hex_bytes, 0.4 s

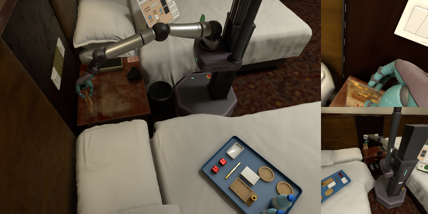R -423 851 715, 4 93 -37, -97 -4 -23, 22, tips 15 28 124, 24 66 125, 6 66 125, -10 40 66, -22 39 59. Base. Camera 1546, -1 80 59, 100 1 0

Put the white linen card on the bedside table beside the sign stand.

8247345F78167EF7DA8728007708007FF88F7FF800896800800800800800800800800800800
